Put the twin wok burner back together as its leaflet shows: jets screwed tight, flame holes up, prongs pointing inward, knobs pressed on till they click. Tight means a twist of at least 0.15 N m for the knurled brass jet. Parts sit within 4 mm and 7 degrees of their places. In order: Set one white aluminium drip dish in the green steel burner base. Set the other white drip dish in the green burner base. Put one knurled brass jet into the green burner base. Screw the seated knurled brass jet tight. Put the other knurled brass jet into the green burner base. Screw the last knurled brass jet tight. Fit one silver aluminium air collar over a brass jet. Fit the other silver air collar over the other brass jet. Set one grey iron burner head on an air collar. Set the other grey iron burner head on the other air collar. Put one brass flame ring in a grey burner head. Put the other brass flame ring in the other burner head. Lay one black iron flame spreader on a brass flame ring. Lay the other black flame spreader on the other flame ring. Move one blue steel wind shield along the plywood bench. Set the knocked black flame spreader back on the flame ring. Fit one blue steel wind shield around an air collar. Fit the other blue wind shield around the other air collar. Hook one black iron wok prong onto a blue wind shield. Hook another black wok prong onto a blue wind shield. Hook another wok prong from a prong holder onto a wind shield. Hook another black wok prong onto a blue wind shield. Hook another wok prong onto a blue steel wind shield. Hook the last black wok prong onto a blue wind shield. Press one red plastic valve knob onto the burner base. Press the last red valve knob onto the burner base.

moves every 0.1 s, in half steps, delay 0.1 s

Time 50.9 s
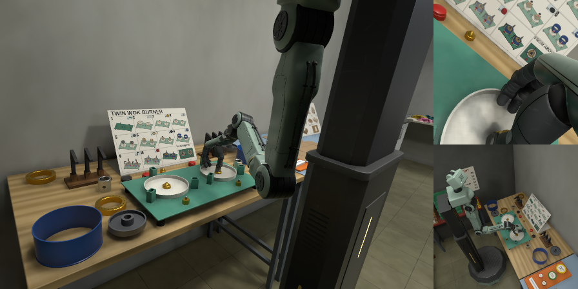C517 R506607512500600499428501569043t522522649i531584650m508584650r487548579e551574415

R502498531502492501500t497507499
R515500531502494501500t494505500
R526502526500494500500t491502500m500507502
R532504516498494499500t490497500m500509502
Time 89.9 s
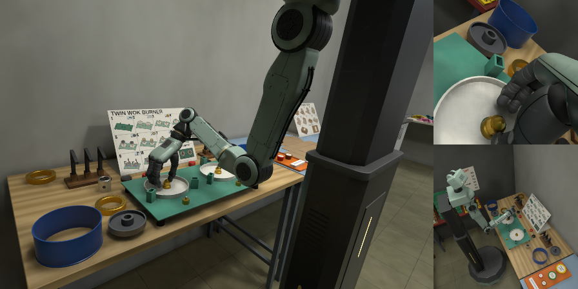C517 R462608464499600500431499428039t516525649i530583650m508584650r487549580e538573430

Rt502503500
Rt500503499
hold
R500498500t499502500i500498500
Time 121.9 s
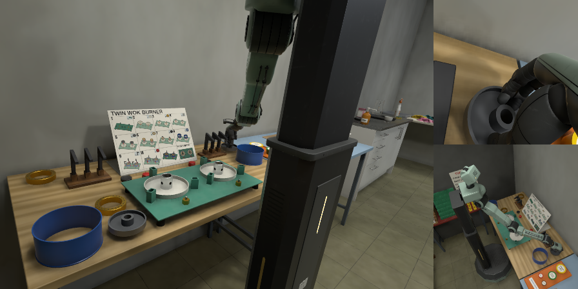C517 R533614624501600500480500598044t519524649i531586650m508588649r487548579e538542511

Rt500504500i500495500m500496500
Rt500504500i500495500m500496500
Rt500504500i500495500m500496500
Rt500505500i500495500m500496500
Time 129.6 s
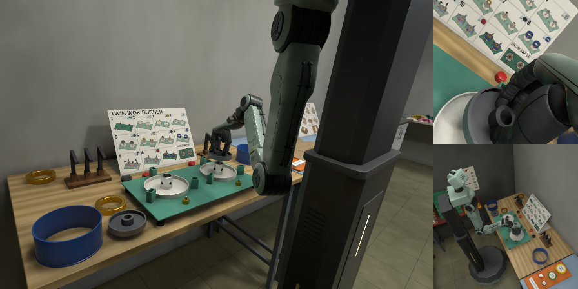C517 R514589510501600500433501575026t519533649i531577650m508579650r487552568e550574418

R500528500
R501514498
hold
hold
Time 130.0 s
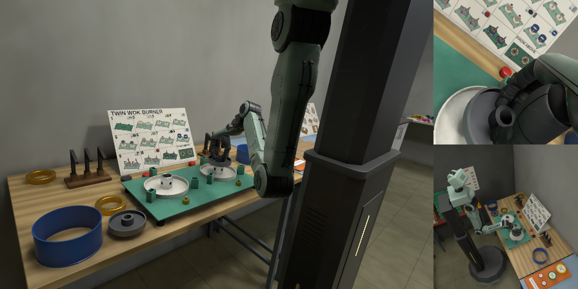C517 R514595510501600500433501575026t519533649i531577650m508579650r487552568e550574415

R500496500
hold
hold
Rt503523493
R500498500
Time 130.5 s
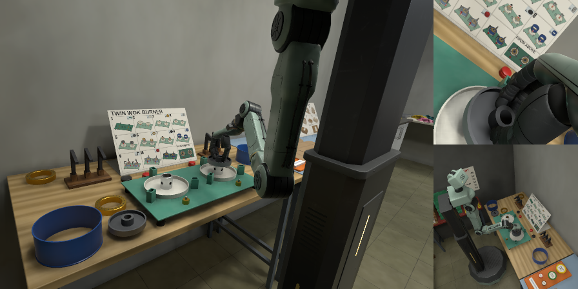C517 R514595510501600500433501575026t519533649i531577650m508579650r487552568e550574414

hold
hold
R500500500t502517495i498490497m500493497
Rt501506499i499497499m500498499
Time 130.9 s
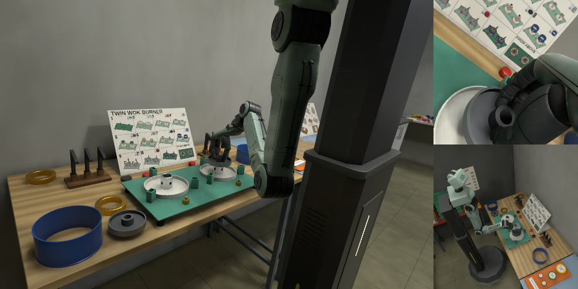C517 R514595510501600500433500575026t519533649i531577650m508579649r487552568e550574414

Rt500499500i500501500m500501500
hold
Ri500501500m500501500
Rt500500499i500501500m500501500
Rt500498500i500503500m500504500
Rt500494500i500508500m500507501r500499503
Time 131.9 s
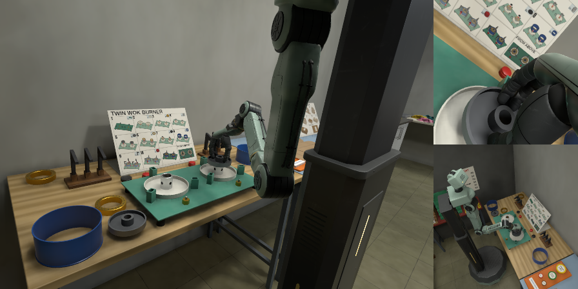C517 R514595510500600500434501575048t519522649i531589650m508590650r487549574e550574415

hold
Rr500500502
R500496500
R499476497
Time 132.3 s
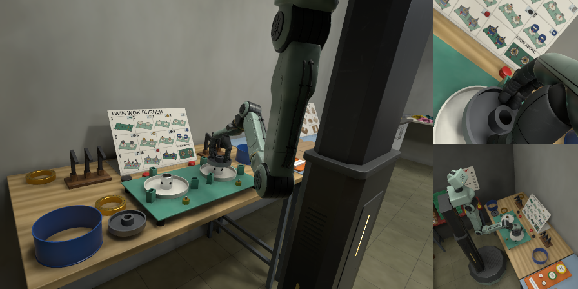C517 R514595510500600500433501575051t519521649i530591650m508591650r487548579e550574415

R492452494
R469442482
R444446467
R428464456
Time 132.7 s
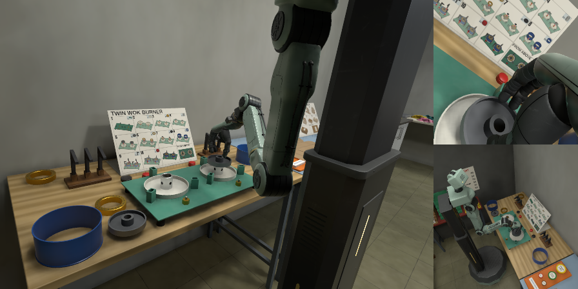C517 R511586508500600500434500575052t519521649i530591650m508591650r487548580e550574418

R417482449
R418496447
R421506446
R424512443
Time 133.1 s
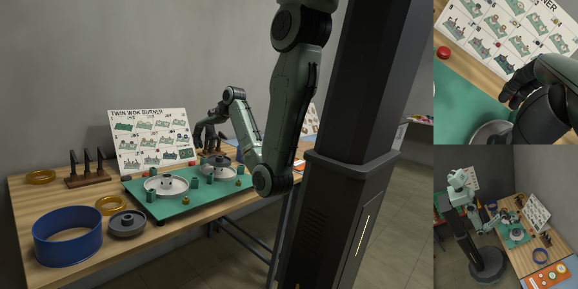C517 R494581498501600500434501575052t519521649i530591650m508591650r487548580e550574417

R425514441
R427518438
R429522432
R435522428
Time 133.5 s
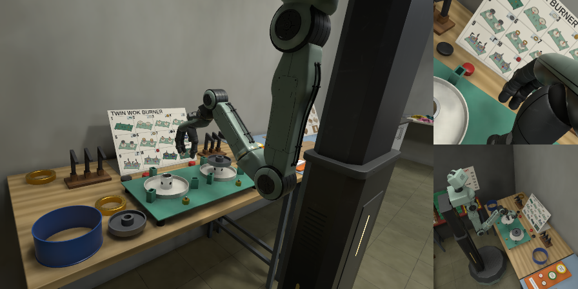C517 R477585485501600500434501575052t519521649i530591650m508591650r487548580e552574416

R439522424
R444522419
R447520416
R454520415
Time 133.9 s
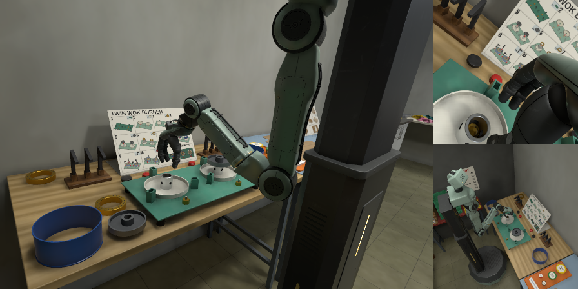C517 R463589467501600500434501575052t519521649i530591650m508591650r487548580e554574416

R457520412
R463522410499500502500
R468520408
R473520406
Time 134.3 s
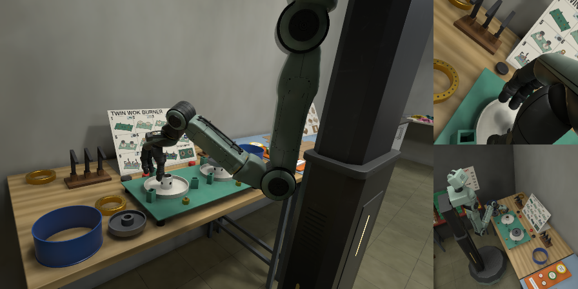C517 R453594448500600501434500575052t519521649i530591650m508591650r487548580e553574418

R476520405497498501500
R476520405
R480520406
R484518417
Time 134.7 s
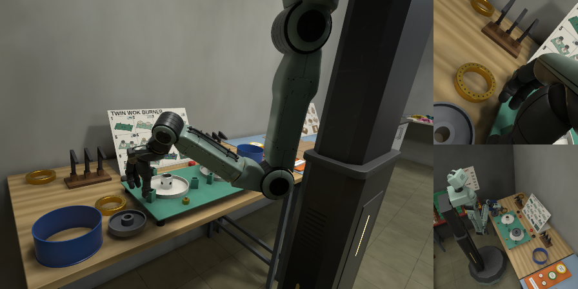C517 R448599426500600501434499575052t519521649i530591650m508591650r487548580e550574418

R486514433
R491508459
hold
R500500500
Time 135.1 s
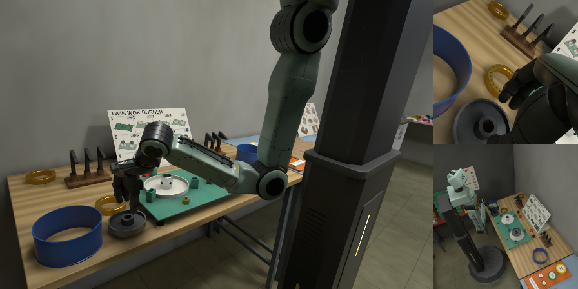C517 R445602411500600501434499575052t519521649i530591650m508591650r487548580e545574417

hold
hold
R500510500
R499526502
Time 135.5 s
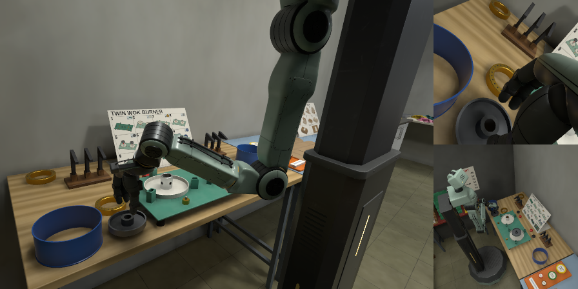C517 R445602411500600500433500575052t519521649i530591650m508591650r487548580e545574417

R499540502
R499546502
R499542502
R500534500
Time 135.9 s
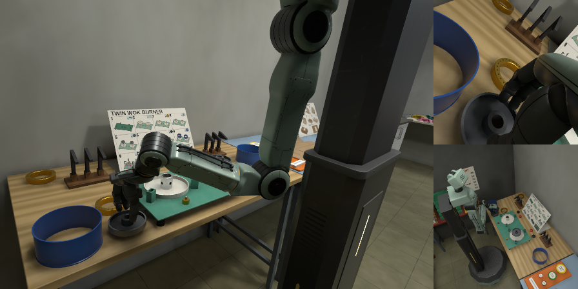C517 R444610412500600500433500575052t519521649i530591650m508591650r487548580e547574417

R500520500
hold
hold
Rt500501500i500498500m500499500
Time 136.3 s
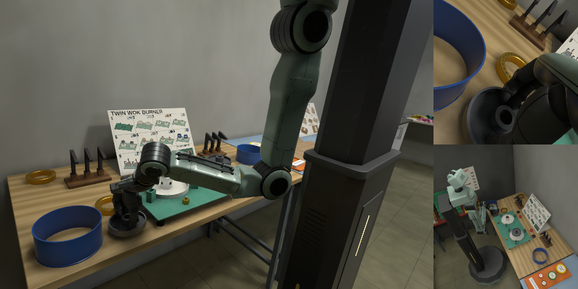C517 R444614412500600500433500575052t519521649i530591650m508591650r487548580e548574418

Rt500505500i500495500m500496500
Ri500494500
Rt500505500i500494500m500496500
Rt500504500i500494500m500496500
Rt500504500i500494500m500496500
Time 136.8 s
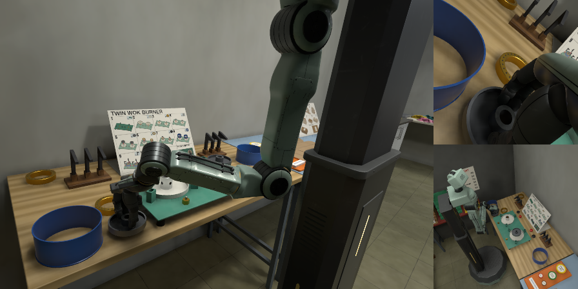C517 R444614412500600500433500575042t519525649i530585650m508587650r487548580e548574418

Rt500504500i500494500m500496500
Rt500504500i500494500m500496500
Rt500504500i500497500m500496500
Rt500499500i500499499m500496500
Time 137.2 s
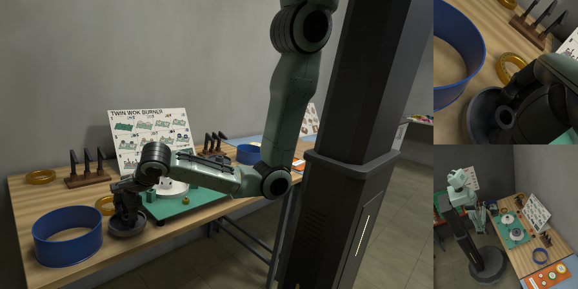C517 R444614412500600500433500575033t520529649i531579651m508582650r487548580e548574418

Rm500496500
Rm500496500
Rt500508498i500495499m500498499
Rt501517496i499491498m500495497r500500497
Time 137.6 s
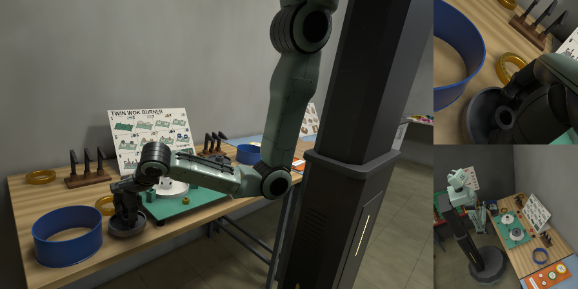C517 R444614412500600500433500575032t519528649i531579650m508579650r487548580e548574418

Rt502521495i499489497m500493496r500500496
Rt501517497i499491498m500494498
R500496500m500493498r500500496
R501476503t501516496i498490498
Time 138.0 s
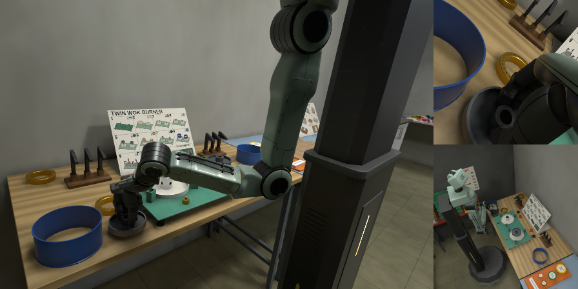C517 R444614412500600500433500575028t520531649i531578650m508579649r487548576e548574418

R502450505500502500500i498490497r500500497
R505422518500504500500t502519495i498489497m499491497r500501497
R513408532500506500500t502519495i499491498m499491497r500501497
R519420552500510500500t501511497i500495499m500495499r500501497
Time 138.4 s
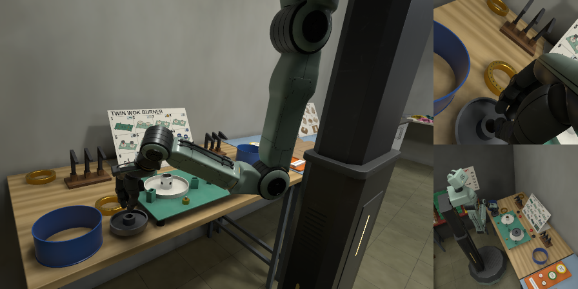C517 R445602414499600500435500576003t521547645i529568647m508571647r487549572e547574417

R526436572499514497500t498487505i501506503m501504503r500499509
R530456587499516497500t498488505i501504502m501502503
R526476572501512498500t498493504i501501502m500500503
R514494534503506499500t500503501i500496500
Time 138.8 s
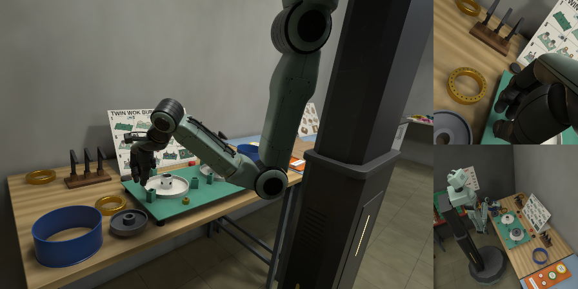C517 R451589430499600499443501582011t520541648i530571650m508572649r487548579e546574417

R504500506t500505500i500496500m500495500
R501502498t500505500i500495500m500495500
Rt500504500i500496500m500495500
Rt500504500i500496500m500495500
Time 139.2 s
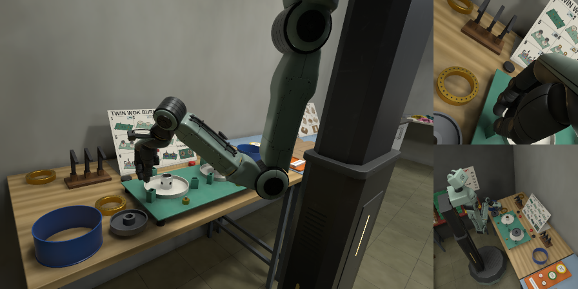C517 R452589432500600500444500583000t519546649i531565650m508566650r487548580e547574418

R500500500t500504500
R495510482500496500500t500497501i501503501m500503501
R488524462500492500500t500484501i501516501m500516501
R483538443500490500500t500474500i501525500m500524500
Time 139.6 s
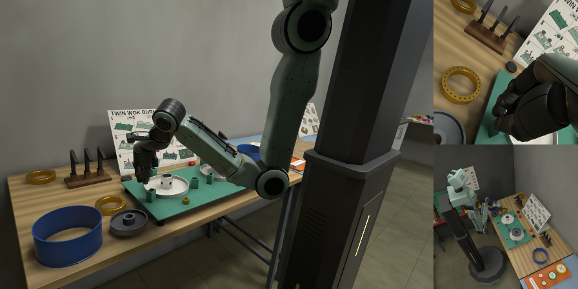C517 R451590430500600500442500582000t520547649i531565650m508565651r487548580e547574418

R481546429500486500500t500476499i500520500m500523499
R480542430500486500500i499515499
R483534443500488500500
R491522466m500502500
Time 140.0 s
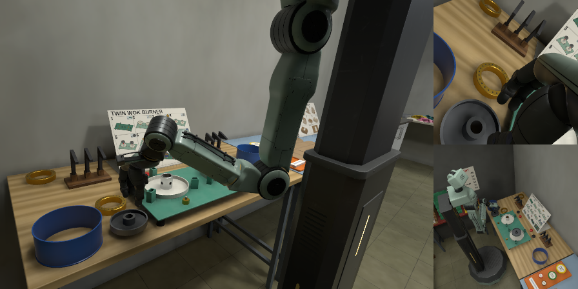C517 R447600415500600501435499576049t520522649i531589650m508590650r487548580e547574417

R497508488497498501500
hold
hold
R499514502
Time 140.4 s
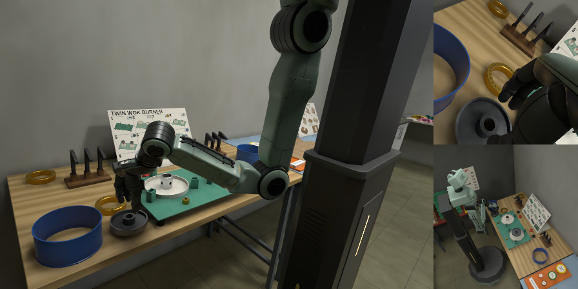C517 R446601412500600500434500575052t519520648i531591650m508591650r487548580e546574417

R497532501498500499500
R497544501
R499546502
R499540502
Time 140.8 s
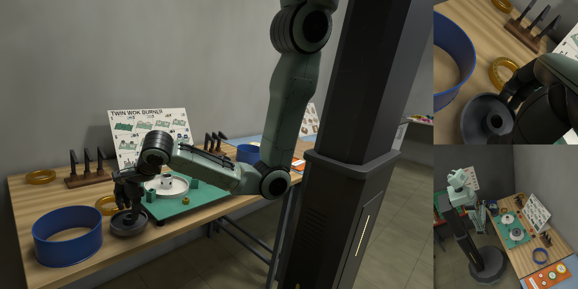C517 R445609413501600499434501575052t519520648i531591650m508591650r487548580e548574417

R500532500
R500518500
hold
hold
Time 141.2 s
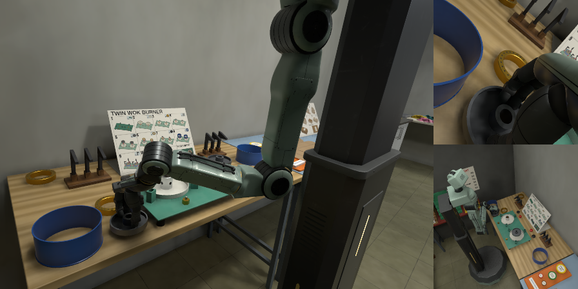C517 R445615413500600499434501575051t519520648i531591650m508591650r487548580e549574418

Rt500502500i500498500m500498500
Rt500506500i500495500m500495500
hold
Ri500495500m500495500
Rt500504500i500495500m500495500
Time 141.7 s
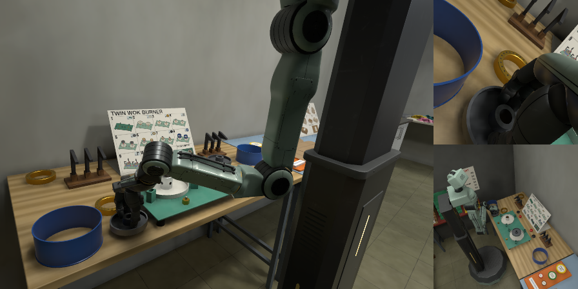C517 R445615413500600499434501575042t520526648i531587650m508586650r487548580e549574418

Ri500495500m500495500
Rt500503500i500495500m500495500
Rt500504500i500495500m500495500
Rt500504500i500495500m500495500
